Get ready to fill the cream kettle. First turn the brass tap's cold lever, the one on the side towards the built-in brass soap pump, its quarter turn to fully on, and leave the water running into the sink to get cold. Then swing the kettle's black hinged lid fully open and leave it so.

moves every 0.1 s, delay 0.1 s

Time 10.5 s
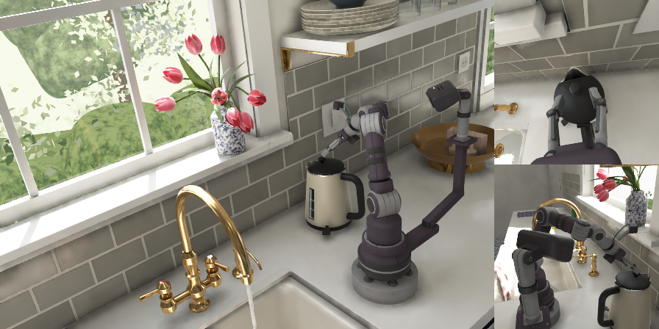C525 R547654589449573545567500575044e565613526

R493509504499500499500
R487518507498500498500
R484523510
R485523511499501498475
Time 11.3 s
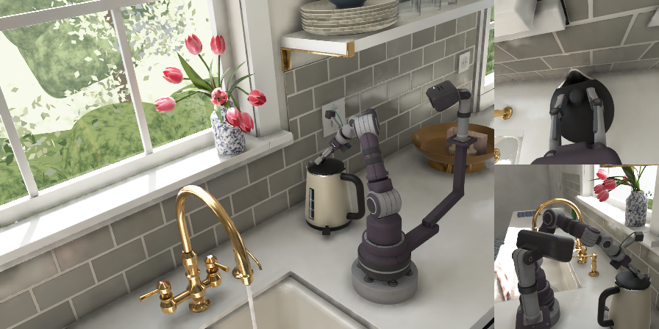C525 R541662593450574545567500574028e562615529

hold
hold
R501496499
R502492498
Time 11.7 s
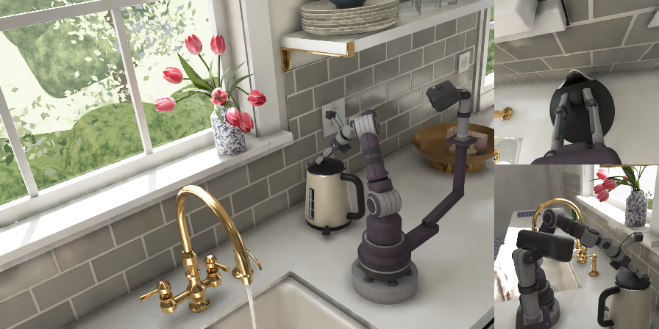C525 R541662593449573546567500574023e562615529

R505486496501500501500
R508481493
R512477489
R516475485
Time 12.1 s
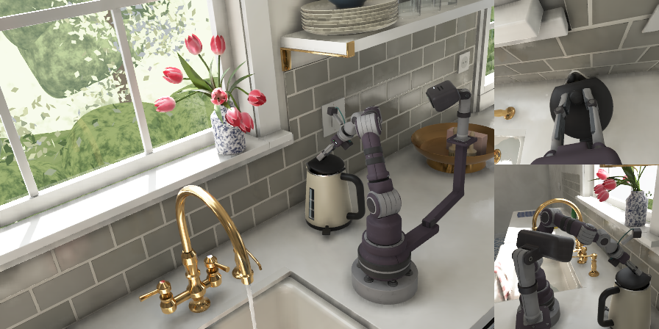C525 R543658591449572546567500574023e563614528

R521476481501500501500
R523480479
R525485477
R525490477
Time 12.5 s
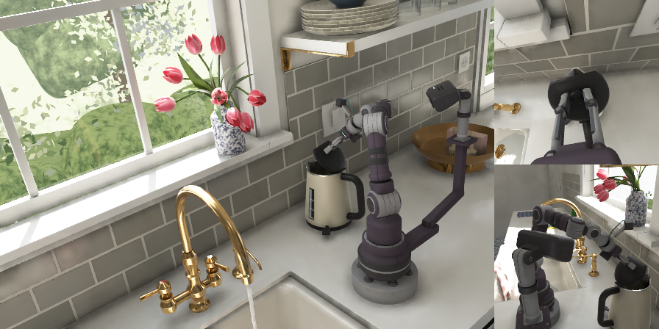C525 R549650586448571547567500574023e566611523

R523495479500500500500
R519498483
R514500487501500501500
R509501491
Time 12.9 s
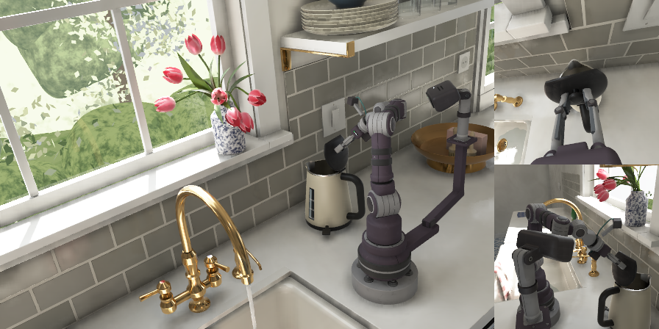C525 R556648580447571547567500574023e569610518

R505501495501500501500
hold
hold
hold
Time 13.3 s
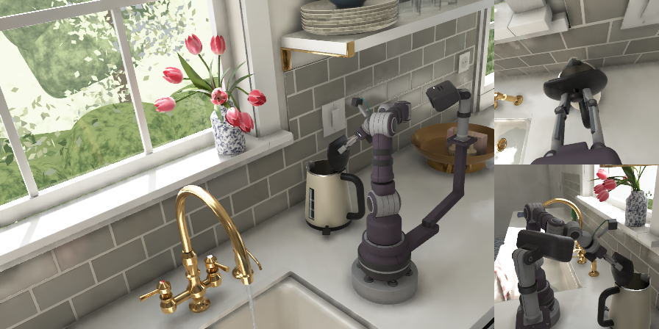C525 R557649578447570548567500574023e569609517

R501500499500500500540
R502499499500500500540
R502499499500500500540
R502498498500500500540
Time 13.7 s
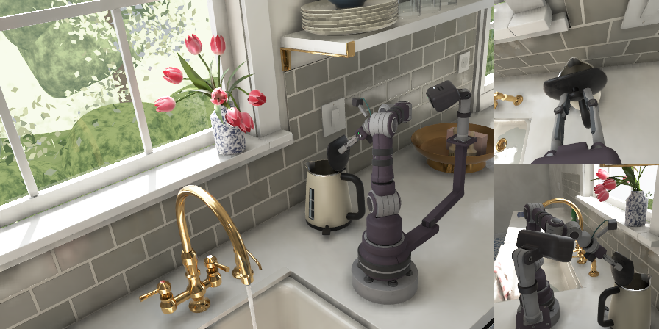C525 R558649578447570548567500574027e569609517

R505492494500502500500
R509484489500505500500
R513472481500509500500
R516463476500512500500
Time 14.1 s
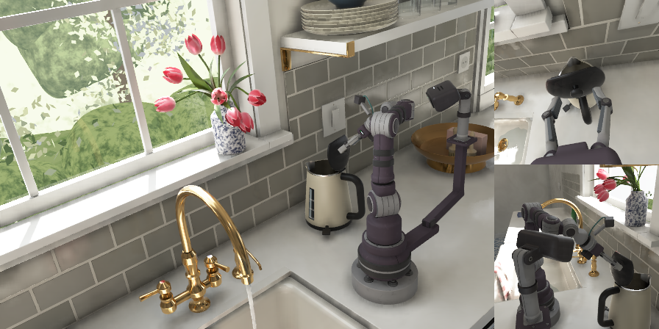C525 R560646576448570550569500572059e570609515

R515461474500513500500
R512464476500511500500
R507475483
hold
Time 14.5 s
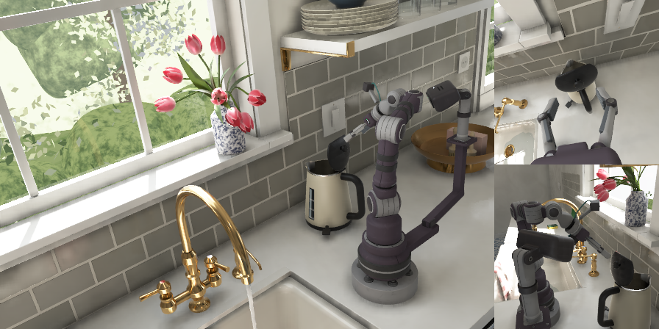C525 R564634568455570556578500563064e571608505

hold
hold
hold
hold
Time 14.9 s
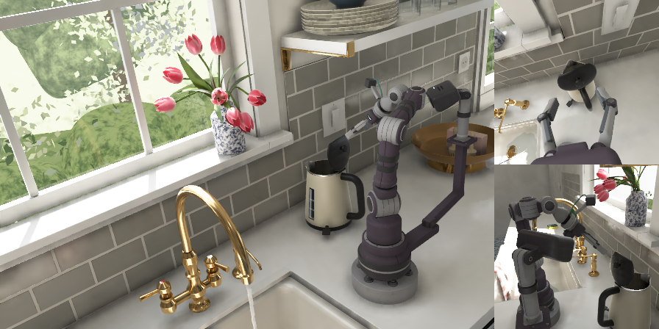C525 R565632567456570557579500562064e571608504

hold
hold
hold
hold
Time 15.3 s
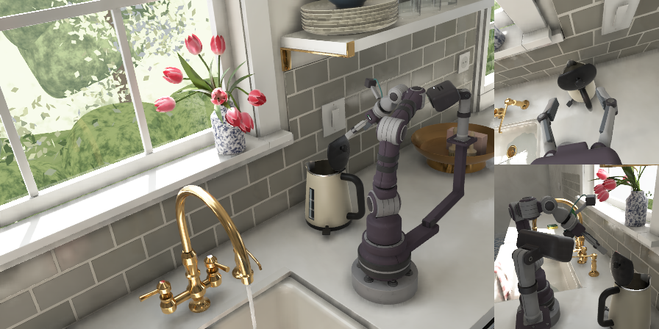C525 R565632567456570557579500562064e571608504

hold
hold
hold
hold
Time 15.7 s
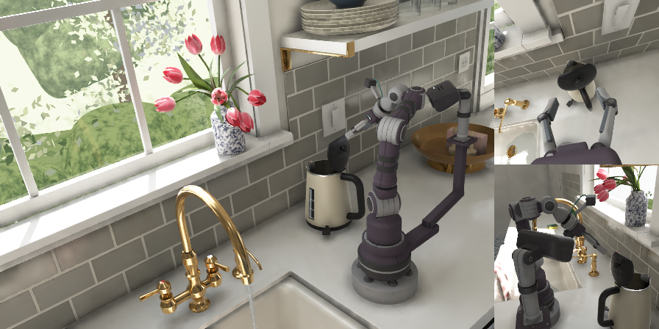C525 R565632567456570557579500562064e571608504

hold
hold
hold
hold
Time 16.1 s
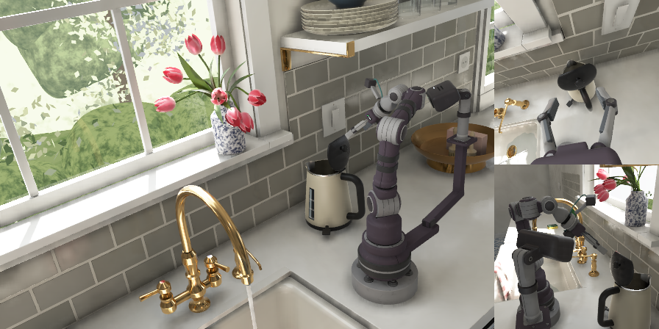C525 R565632567456570557579500562064e571608504

done
